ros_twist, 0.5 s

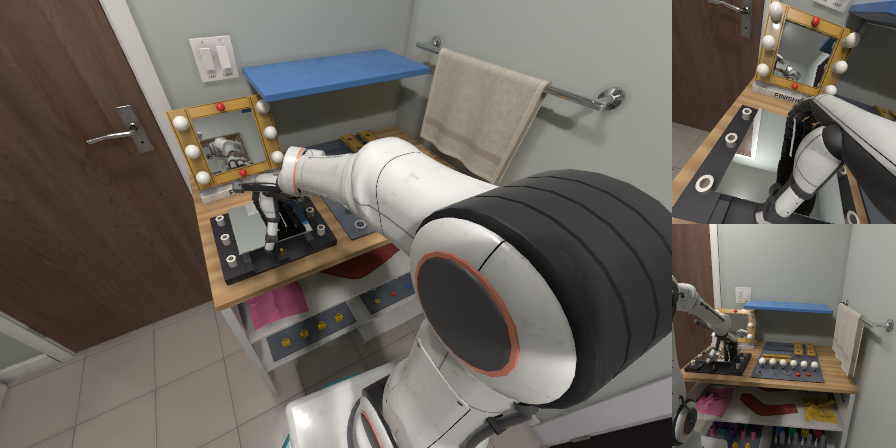R 586 138 62, 5 31 -95, 100 -2 4, 136, tips 22 -33 165, 29 164 167, 5 168 166, -18 169 161, -40 157 139. Base. Head -20 45. Camera 18 129 584, 67 -24 -71, -34 -94 0

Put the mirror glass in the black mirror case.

twist: {linear: {x: 0.008, y: -0.007, z: -0.015}, angular: {x: 0.01, y: -0.14, z: 0.04}}
gripper: {position: 0.136}
thumb: {thumb_x: 0.000, thumb_y: 0.000, thumb_z: 0.000}
index: {index_x: 0.000, index_y: 0.000, index_z: 0.000}
middle: {middle_x: 0.000, middle_y: 0.000, middle_z: 0.000}
ring: {ring_x: 0.000, ring_y: 0.000, ring_z: 0.000}
little: {little_x: 0.000, little_y: 0.000, little_z: 0.000}
cmd_vel: {linear: {x: 0.000, y: 0.000}, angular: {z: 0.000}}
head: {pan: 0.00, tilt: 0.00}
